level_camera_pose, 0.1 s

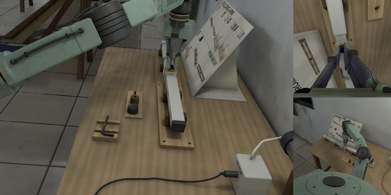R 128 411 1046, 0 100 0, -98 0 18, 8. Base. Camera 513, 4 47 88, 100 -9 0
R532603512500600500402500518008 B500500500

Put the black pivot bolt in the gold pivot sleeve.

R532603512500600500402500518023
